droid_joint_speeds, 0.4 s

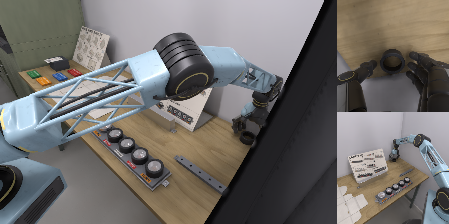R joints 56 68 25 50 -23 61 -85, 714 -658 892, 8 -3 -100, 65 76 3, 83, tips 0 -55 176, 30 51 178, 0 51 178, -30 51 178. Torso joints 528. Camera -55 -470 1487, 79 22 -58, 30 -95 4

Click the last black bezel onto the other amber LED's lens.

[0.00, 0.02, -0.01, -0.01, 0.00, -0.01, 0.00, 0.55, 0.000, 0.013, 0.000, 0.000, -0.014, 0.000, 0.000, -0.014, 0.000, 0.000, -0.014, 0.000, 0.000]
